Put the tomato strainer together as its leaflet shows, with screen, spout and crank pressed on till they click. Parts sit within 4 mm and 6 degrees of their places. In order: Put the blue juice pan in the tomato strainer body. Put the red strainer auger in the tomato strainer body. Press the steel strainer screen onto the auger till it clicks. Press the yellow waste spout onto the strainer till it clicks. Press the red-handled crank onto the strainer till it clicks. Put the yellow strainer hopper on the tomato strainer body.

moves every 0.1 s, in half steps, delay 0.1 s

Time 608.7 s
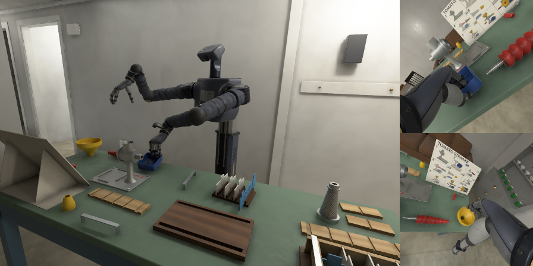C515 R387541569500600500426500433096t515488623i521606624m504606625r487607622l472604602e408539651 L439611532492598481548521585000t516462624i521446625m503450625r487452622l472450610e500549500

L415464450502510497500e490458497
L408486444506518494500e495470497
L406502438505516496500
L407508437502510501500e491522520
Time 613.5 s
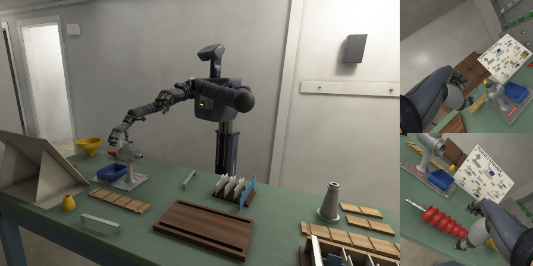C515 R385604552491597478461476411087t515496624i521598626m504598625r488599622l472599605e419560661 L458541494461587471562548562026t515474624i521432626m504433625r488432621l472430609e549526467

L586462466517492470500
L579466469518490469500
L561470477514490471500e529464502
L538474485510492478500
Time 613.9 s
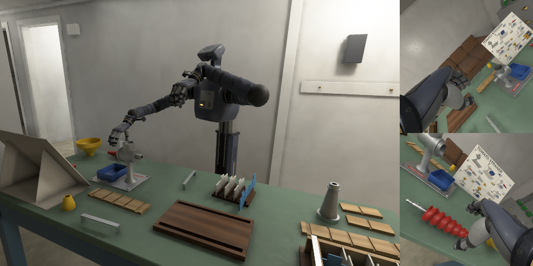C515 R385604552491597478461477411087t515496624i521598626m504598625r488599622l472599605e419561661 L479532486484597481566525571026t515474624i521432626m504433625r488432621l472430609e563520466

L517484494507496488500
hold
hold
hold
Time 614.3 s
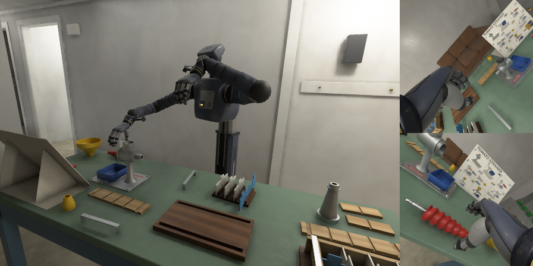C515 R385604552491597478461477411087t515496624i521598626m504598625r488599622l472599605e419560661 L483530485492599485566517574026t515474624i521432626m504433625r488432621l472430609e565516466

R499522497t500505500i500497500m500496500r500496500l500499501
R497544494t500506500i500496500m500495500r500495500l500498501
R496552491i500496500m500495500r500495500l501497501e502514488
R496550491t500506500i500496500m500495500r500495500l501495502e496506486
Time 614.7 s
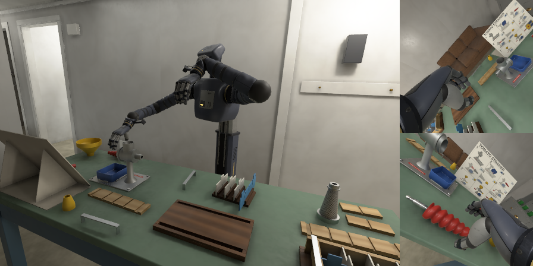C515 R384609551491597478461477411081t515499624i521595626m504595625r488596622l472597606e419562660 L483530485492599485565517574026t515474624i521432626m504433625r488432621l472430609e564515466

R497546489t500506500i500496500m500495500r500495500l500495502e494500485
R496540491t500506500i500496500m500495500r500495500l500494502e494498485
R497522496t500505500i500496500m500495500r500495500l499495501e496498491
R500508500t500505500i500496500m500495500r500495500l500496500
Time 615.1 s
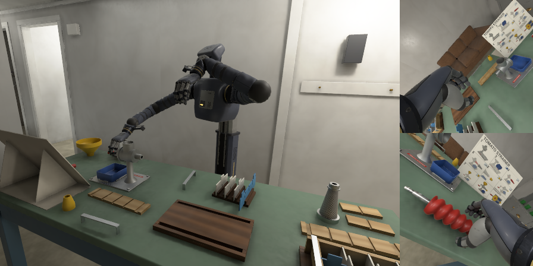C515 R383619549491597479461477411067t515507624i521590626m504589625r488589622l473588610e418563657 L483530485492599485565517574026t515474624i521432626m504433625r488432621l472430609e564515466

Rt500505500i500496500m500495500r500495500l499500499
Rt500505500i500496500m500495500r500495500l499502499
Rt500504500i500496500m500495500r500495500l499503498
Rt500504500i500496500m500495500r500495500l499503498
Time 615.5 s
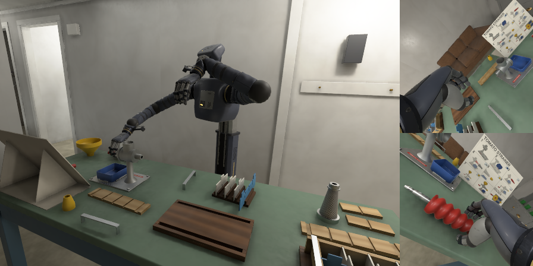C515 R383620549491597478461477411056t515512624i521585626m504583625r488583622l473582611e418563656 L483530485492599485565517574026t515474624i521432626m504433625r488432621l472430609e564516466

Rt500504500i500496500m500495500r500495500l499508498
Rt500504500i500495500m500495500r500495500
Rt500504500i500495500m500495500r500495500
Rt500504500i500495500m500495500r500495500l500503499
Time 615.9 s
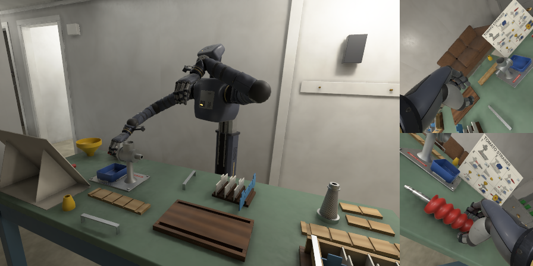C515 R383620549491597478461477411047t515516624i521580626m504577625r488578622l472587610e418563656 L483530485492599485565517574026t515474624i521432626m504433625r488432621l472430609e564516466

Ri500495500m500495500r500495500
Rt500499500i500495500m500499500r500495500
Rt500505499i500497499m500499499
Rt501518496i500492498m500496498
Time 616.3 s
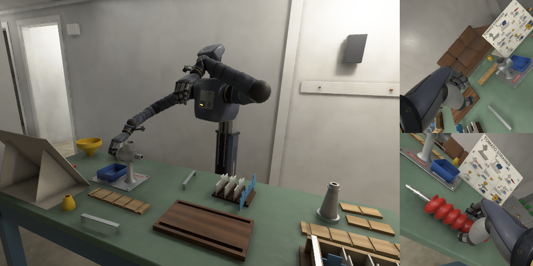C515 R383620549491597478461477411042t515518624i521575626m504573626r488571622l472590609e418563656 L483530485492599485565517574026t515474624i521432626m504433625r488432621l472430609e564516466

Rt502531492i500486497m500492498l500499500
Rt502532491i500484497m500491498r500495499
Ri500483497m500490498
Rt502530490i499482496
Rr500494499
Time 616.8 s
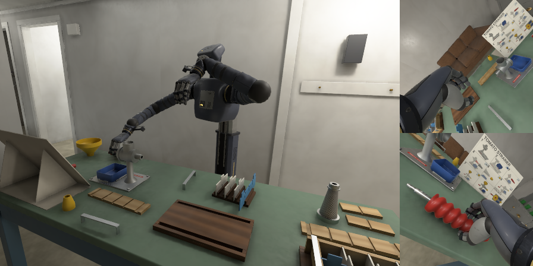C515 R383620549491597479461477411038t516521624i521575625m504573625r488570622l473586610e418563656 L483530485492599485565517574026t515474624i521432626m504433625r488432621l472430609e564516466

Rt502531490
R501496498
R504474497498498499500
R511452497498494499500
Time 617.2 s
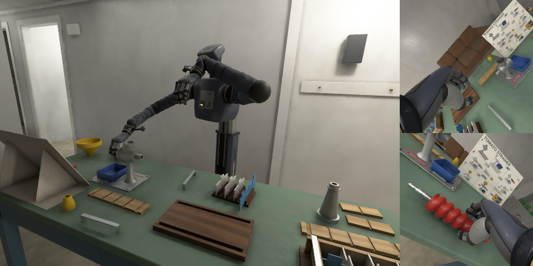C515 R383620549491597479461477411037t516521624i520575625m504572625r487569622l473586610e418563656 L483530485492599485565517574026t515474624i521432626m504433625r488432621l472430609e564516466

R535444494499486497500
R563446490497480496500
R577448486497478496500t500531490
R580450485499478497500
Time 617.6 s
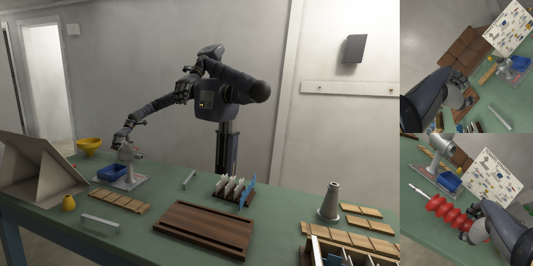C515 R391609547494597476469476408037t517521624i520575625m504572625r487569622l473586610e416558659 L483530485492599485565517574026t515474624i521432626m504433625r488432621l472430609e564516466

R579450487499478497500
R578450488498478499500
R575446489498478499500
R571446492500478500500
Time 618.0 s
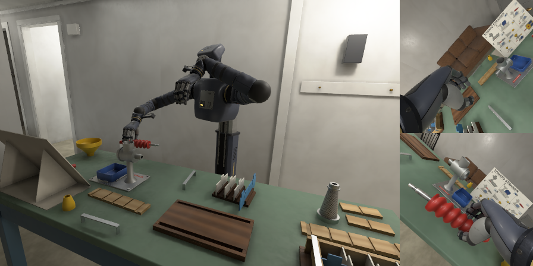C515 R408598544499597475485475404037t516521624i520575625m504572625r487569622l473586610e415555659 L483530485492599485565517574026t515474624i521432626m504433625r488432621l472430609e564516466

R558452496499480502500
R542462498499484502500
R522478501
Rt499531490
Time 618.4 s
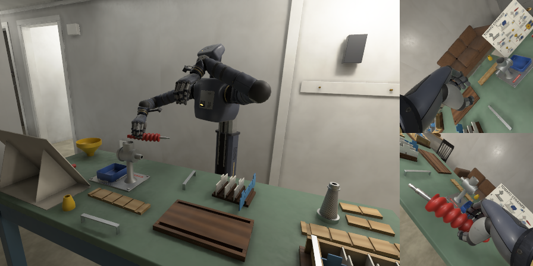C515 R421588543501597475499475403037t516521624i520575625m504572625r487569622l473586610e414553658 L483530485492599485565517574026t515474624i521432626m504433625r488432621l472430609e564516466

hold
hold
B503500497
B511500487
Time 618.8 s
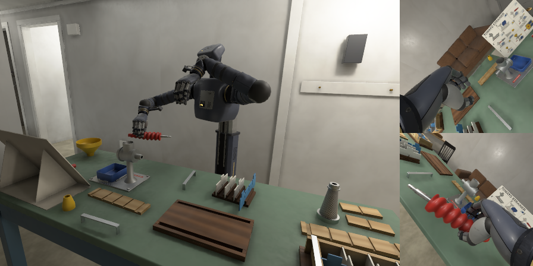C515 R422587543502597475500475403037t515521624i520575625m504572625r487570622l473586610e414552658 L483530485492599485565517574026t515474624i521432626m504433625r488432621l472430609e564516466

B522499472
R494504499 B533499457
L488504498 B543498446
R493504501 B550497437
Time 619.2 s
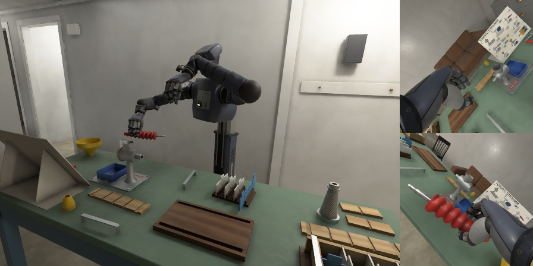C515 R412586547499597475492475404037t515521624i520575625m504572625r487570622l473586610e412552662 L468529484490598485571517568026t515474624i521432626m504433625r488432621l472430609e547516459

B555496430
L498500503 B557496429
B557496430
B554497433
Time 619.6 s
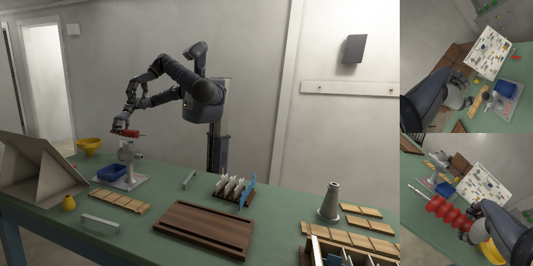C515 R387587558495597475475475406037t515521624i520575625m504572625r487570622l473586610e408552673 L431530486488599488582517555026t515474624i521432626m504433625r488432621l472430609e499516447

L502500501 B549497440
B542498449
Rt499531490i501482496m501490497r501494498 B532499460
L509498500 B521499474
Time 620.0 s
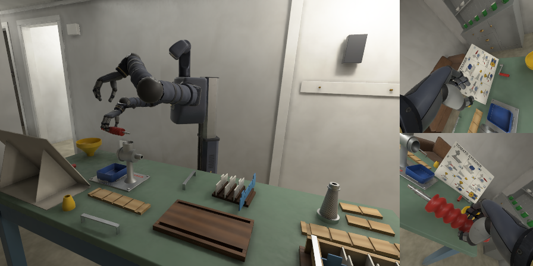C515 R360587577491597477456475414037t515521624i520575625m504572625r487570622l473586610e406552683 L388530497486599490592516536026t515474624i521432626m504433625r488432621l472430609e453516444

L510498499 B509499488
R506494497 L511498497
hold
hold
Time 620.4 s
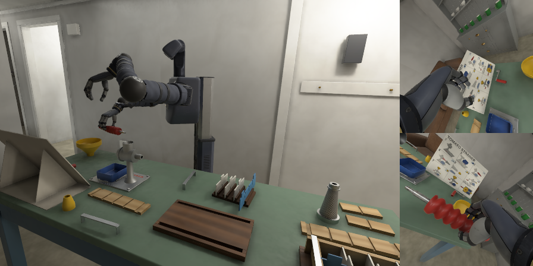C515 R355587581489597477452475416037t514521624i521574625m504572625r488570622l473587610e406552685 L380530501486599491593516532026t515474624i521432626m504433625r488432621l472430609e442516444

hold
hold
hold
L503498499
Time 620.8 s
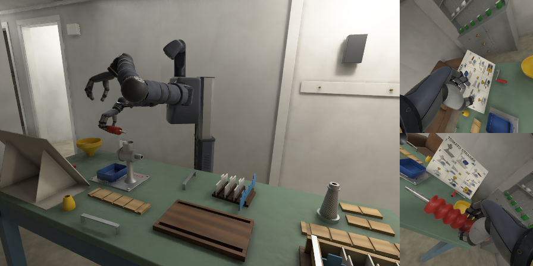C515 R356587581489597477452475416037t514521624i521574625m504572625r488570622l473587610e406552685 L380530501486599491593517532026t515474624i521432626m504433625r488432621l472430609e442516444

hold
hold
R505502471500498500500 B500500500
R510502437500496500500
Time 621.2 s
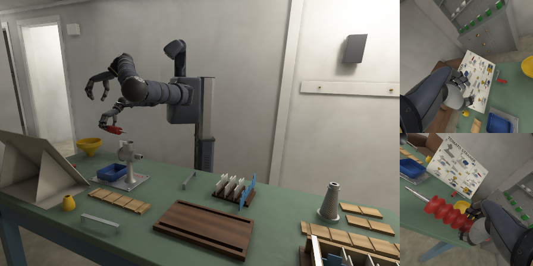C515 R356587581489597477452475416037t514521624i521574625m504572625r488570622l473587610e406552685 L381530501485599491593517532026t515474624i521432626m504433625r488432621l472430609e442516444

R516504410500494500500
R520504399500494500500t501531490i499484496r500495499
R520504394498494499500
R519504396498494499500
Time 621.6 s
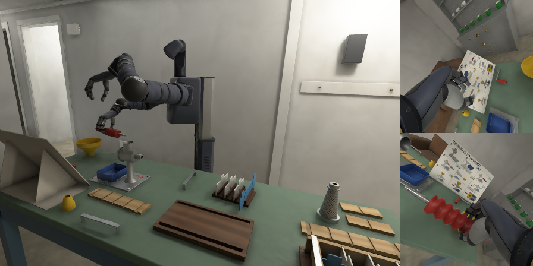C515 R359588564490597477455475414037t514521624i521574625m504572625r488570622l473587610e397559672 L381530501485599491593517532026t515474624i521432626m504433625r488432621l472430609e442516444

R518504398500494500500
R519502396499494502500
R519502396497494501500
R521504397498494499500
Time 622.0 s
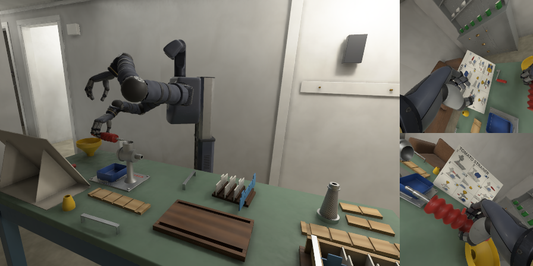C515 R362589544492597476459475413037t514521624i521574625m504572625r487570622l473588610e389565651 L381530501485599491593517532026t515474624i521432626m504433625r488432621l472430609e442516444

R521504397500494500500t502531490r501494498e477490407
R519504396499494502500e479484406
R519502396497494501500e483478408
R519504401498494499500t502531490i500483496r500495499e482462414
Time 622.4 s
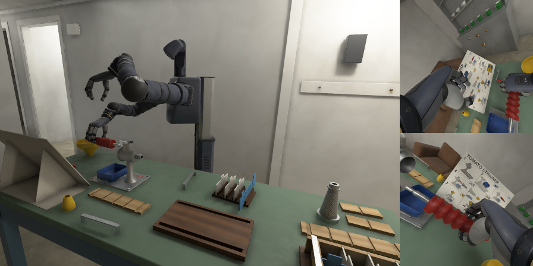C515 R367590518493597476463475411037t515521624i521574625m504572625r488570621l473588610e384564631 L381530501485599491593517532026t515474624i521432626m504433625r488432621l472430609e442516444

R515502419498494499500e483454428
R510502441e488460448
R505500466497498501500e493472471
R502498488e495482488
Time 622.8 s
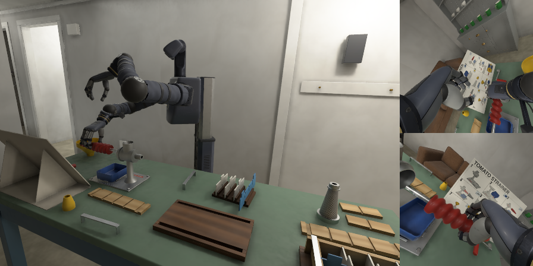C515 R370591501494597475467475409037t515521624i521574625m504572625r488570621l473588610e381556615 L381530500485599491593517532026t515474624i521432626m504433625r488432621l472430609e442516444

R500498500500500500500
R499500502
hold
hold
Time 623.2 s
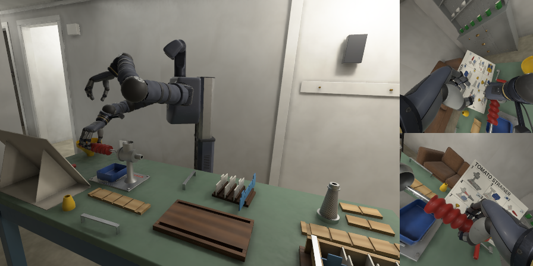C515 R370591498494597475467474409037t515521624i521574625m504572625r488570621l473588610e380553613 L381530501485599491593517532026t515474624i521432626m504433625r488432621l472430609e442516444

R520500493498502499500
R538502485
R548502479499502497500
R548502479499504497500
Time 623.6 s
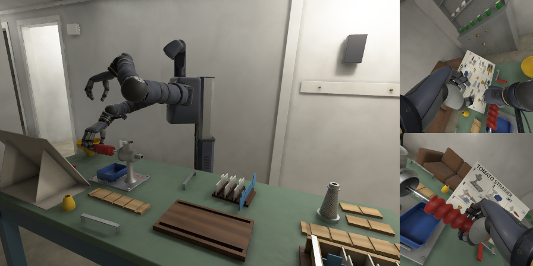C515 R376591496494596474466474410037t515521624i521574625m504572625r488570621l473588610e381555611 L381530501485599491593517532026t515474624i521432626m504433625r488432621l472430609e442516444

R547500478
R548500479
R549500482
R547500481e507498474
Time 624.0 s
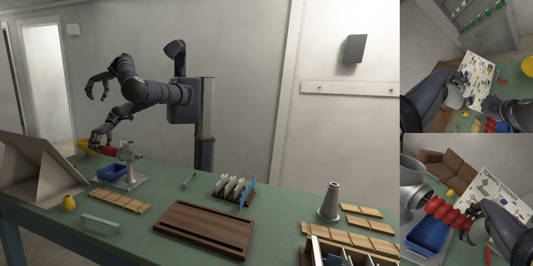C515 R386591491495596474464474410037t515521624i521574625m504572625r488570621l473588610e384557606 L381530501485599491593517532026t515474624i521432626m504433625r488432621l472430609e442516444

R543498481e501484473
R539498483e502488476
R538500485
R536500486
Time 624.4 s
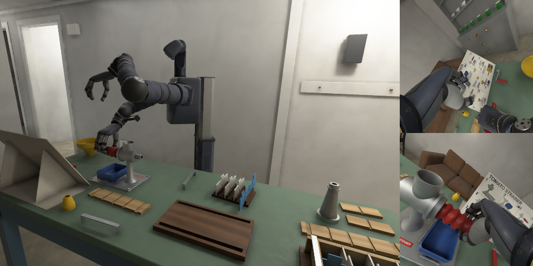C515 R395591487494596474464474410037t515521624i521574625m504572625r488570621l473588610e385556600 L381530500485599491593517532026t515474624i521432626m504433625r488432621l472430609e442516444

R536498486
R536500486
R535500487
R527500488
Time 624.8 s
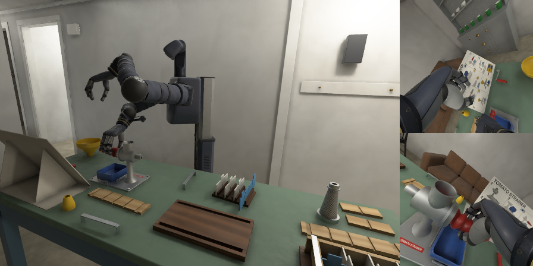C515 R403591484495596474464474410037t515521624i521574625m504572625r488570621l473588610e387557595 L381530501485599491593517532026t515474624i521432626m504433625r488432621l472430609e442516444

R518500492
R508500498
hold
hold
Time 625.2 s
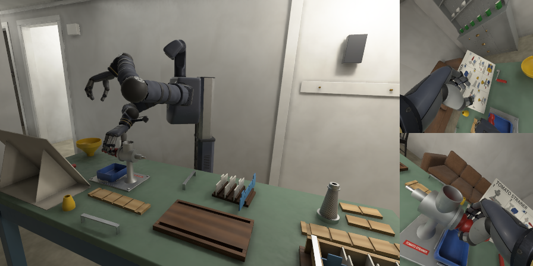C515 R406591482494596474464474410037t515521624i521574625m504572625r488570621l473588610e389557593 L381530501485599491593517532026t515474624i521432626m504433625r488432621l472430609e442516444

hold
R500500500t502524494i499487498m500493498r500497499l500501500 L508482477501506498500
Rt501508498i500496499m500497499r500499500 L516460454504510497500
Rt500499500i500501500m500501500r500501500 L520448436506510494500
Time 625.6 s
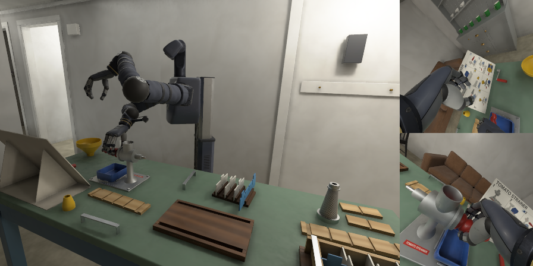C515 R406591483495596474464474410038t515521624i521574625m504572625r488570621l473588610e389557593 L381528499486599491594516530026t515474624i521432626m504433625r488432621l472430609e444516443

R500496500t500498500i500502500m500502500r500502500l500502499 L516444426505506491500
R501474507t500497500i500503500m500504500r500504500l500503499 L509452434502502492500
R502450517t500497500i500504500m500504500r500505500l500504499e476450505 L505464450501498494500
R501438531504504505500t500488500i500511500m500511500r500514500l500510496e473438508 L503482474502498497500
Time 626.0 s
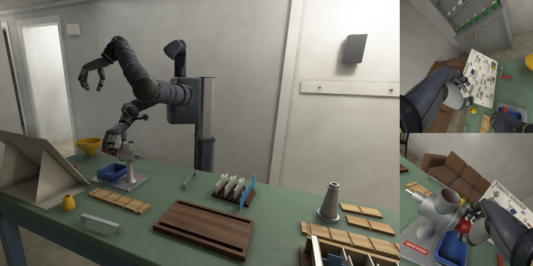C515 R406587483495596474464474410044t515517624i521577625m504575625r487573621l472591609e388556593 L385516483491600495596510526026t515474624i521432626m504433625r488432621l472430609e454514439

R498440545509508508500t500482500i500518500m500518500r500520500l500512494e472424509 L502494492
R493458565514512512500t500478500i500522500m500523500r500522500e472422517
R486478582518516517500i500512500r500517500l499507496
R484488590522516517500i500505500
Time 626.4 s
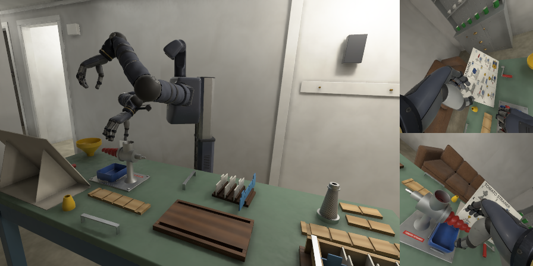C515 R406577493488597480461477411078t515500625i521595626m504592626r487592622l473600605e382541596 L385515481492600496596509527026t515474624i521432626m504433625r488432621l472430609e456514439

R485490588523516515500l499504498
R485492572522514514500
R488496550516510512500i500502499
R494500527510504506500t500501500l500499500
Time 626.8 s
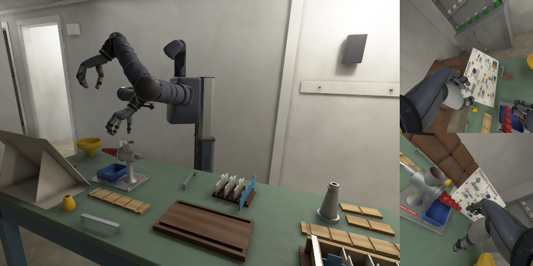C515 R401574512474596498453485413093t515492624i521600626m504601625r487601622l472604603e378532601 L385515481492600496596509527026t515474624i521432626m504433625r488432621l472430609e456514439

Rl500497501
Rl500497502
Rl501497502
R500500500l501497502
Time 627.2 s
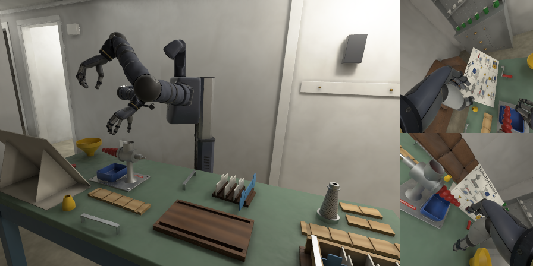C515 R401574515472596501452487413091t515493624i521597627m504601625r487601622l472602603e378530601 L385515481492600496596509527026t515474624i521432626m504433625r488432621l472430609e456514439

Rl500499500 B496500505
B490500515
B483500526
L510498499500500500500 B476499535
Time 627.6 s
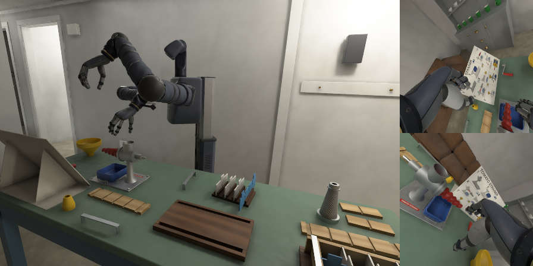C515 R403574514473596501454487412091t515493624i521597627m504601625r487601622l473598606e379530600 L388515480493600496595508529026t515474624i521432626m504433625r488432621l472430609e460514438

R507498499 L510498499 B469499545
L507498499 B463498552
R504500500 B458498560
B454497566
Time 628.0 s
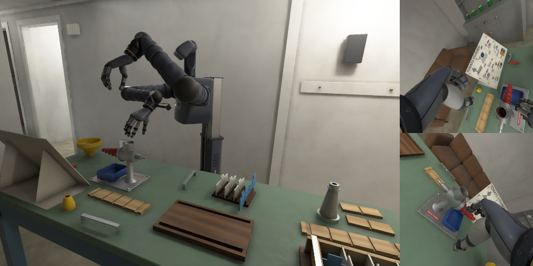C515 R429574506473596497468487406091t515493624i521597627m504601625r487601622l473597606e390530589 L419515470494600495590508543026t515474624i521432626m504433625r488432621l472430609e491514440

L503498502 B451497572
B448496575
L503500502 B446496578
R501498503 B445496578
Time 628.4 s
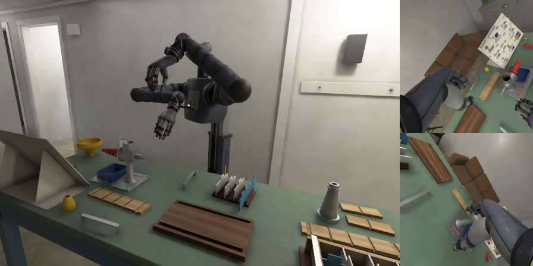C515 R461574501474596491486487402091t515493624i521597627m504601625r487601622l473597606e409530574 L459515464495600494580508560026t515474624i521432626m504433625r488432621l472430609e540514451

B445496578
B447496577
B450496573
B453497568
